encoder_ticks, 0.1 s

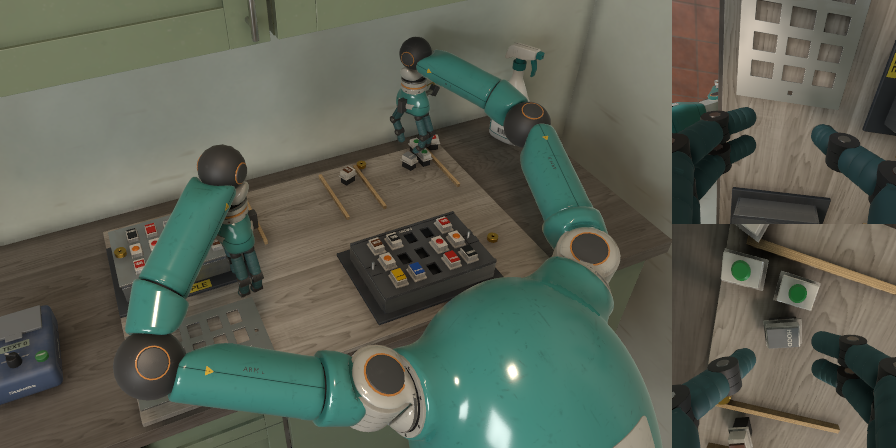R joints 129 58 -83 48 -78 102 10, 655 -291 1000, 0 0 -100, -99 -16 0, 41, tips 0 -30 146, 12 28 147, -12 28 147. L joints 137 94 -68 112 -57 113 52, 394 294 1092, 1 0 -100, 100 -8 1, 41, tips 0 29 146, 12 -28 147, -12 -29 146. Torso joints 367. Base. Camera -344 553 1880, 64 -39 -66, -55 -84 -3
3513,2704,1099,2597,1165,3208,2165,41,0,-30,146,12,28,147,-12,28,147,3603,3116,1273,3317,1394,3334,2634,41,0,29,146,12,-28,147,-12,-29,146,367,0,0,2048

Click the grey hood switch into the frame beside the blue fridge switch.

3503,2715,1063,2626,1189,3169,2168,41,0,-30,145,12,28,147,-12,28,147,3602,3116,1272,3317,1394,3333,2634,41,0,29,145,12,-28,147,-12,-29,146,367,0,0,2048
